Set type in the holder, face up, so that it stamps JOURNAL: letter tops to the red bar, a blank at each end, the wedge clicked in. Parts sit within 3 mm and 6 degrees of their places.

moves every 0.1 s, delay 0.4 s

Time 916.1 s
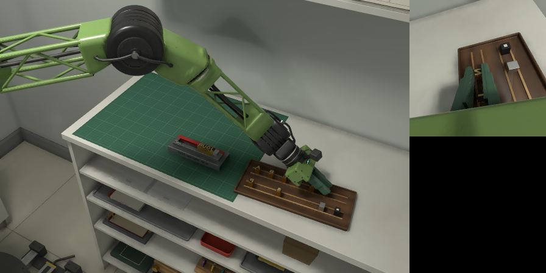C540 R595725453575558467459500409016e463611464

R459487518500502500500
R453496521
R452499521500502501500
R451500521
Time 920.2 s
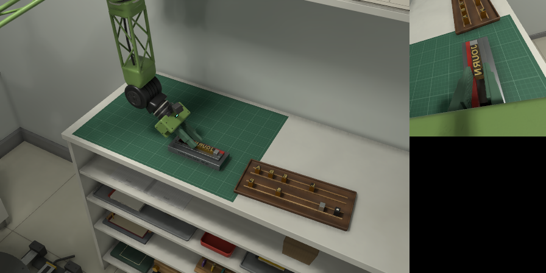C540 R500720495572558461452500412024e436570511

R523482489500499501500
R536490484501498501500
R543497481501498501500
R546502480501498501500
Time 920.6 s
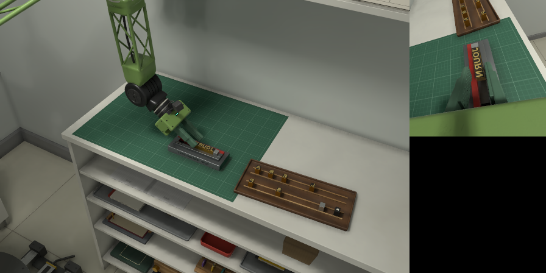C540 R500717495572558461452500412028e435567511

R546503480501497501500
R545501480501497501500
R545501480501497501500
R541505482501498501500
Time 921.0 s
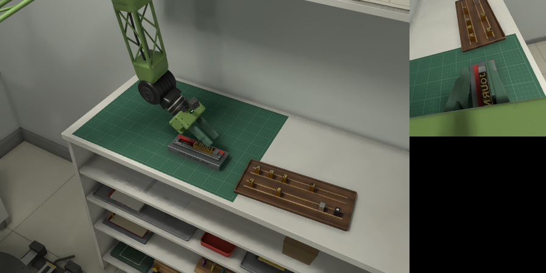C540 R514712489572559463454500411030e437564500

R533509486500498501500
R525513490
R516516493
R509514496
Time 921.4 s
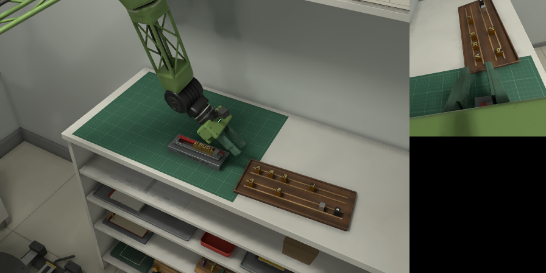C540 R535713480572561466457500410030e444569488

R503506499
hold
hold
hold
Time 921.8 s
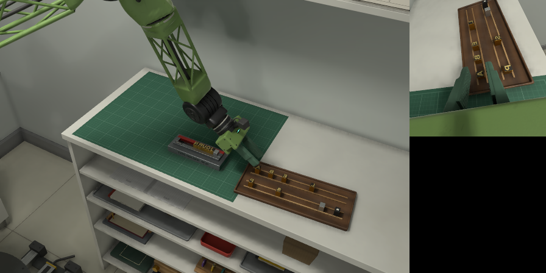C540 R546718475572562467459499409030e449577483

R500506500
R500511500
R500513500
R500510500
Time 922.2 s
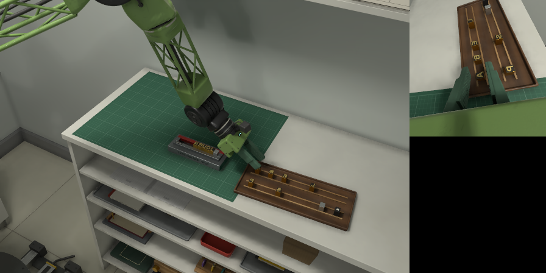C540 R547720475572561467459500409030e450578483

R500506500
hold
R500500500
R500500500501500500470
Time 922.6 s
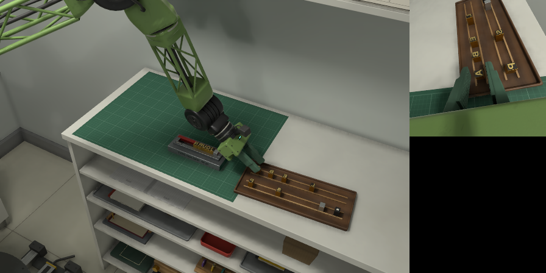C540 R547724475572561467459500409030e451582483

hold
hold
hold
hold
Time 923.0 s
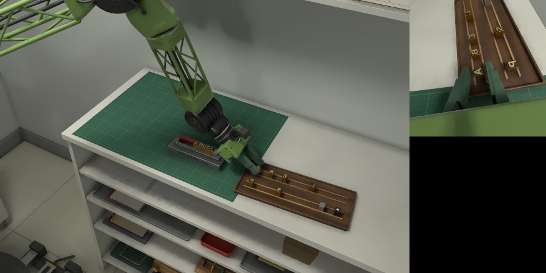C540 R547725475572561467459500409030e452583483

hold
hold
hold
R500489500
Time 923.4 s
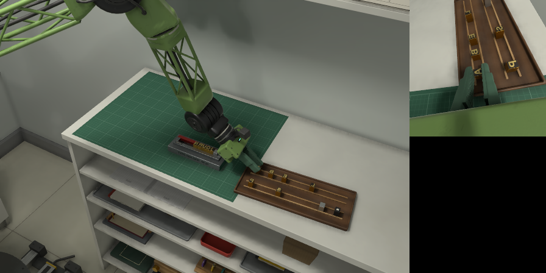C540 R547725475572562468459500409016e452583483

R499476501
R494465503
R488463506
R474473511500501500500
R461487517500502500500
R455495521499503500500
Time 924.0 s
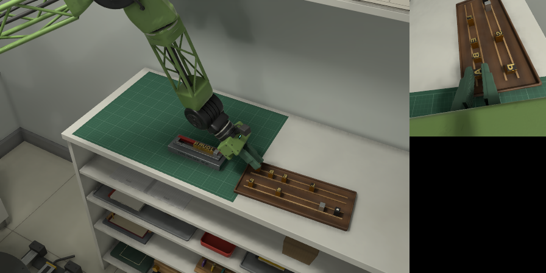C540 R547720475572561468459501409016e450579483

R453498521
R453499521500502501500
R453500520500503501500
R454499521500503500500
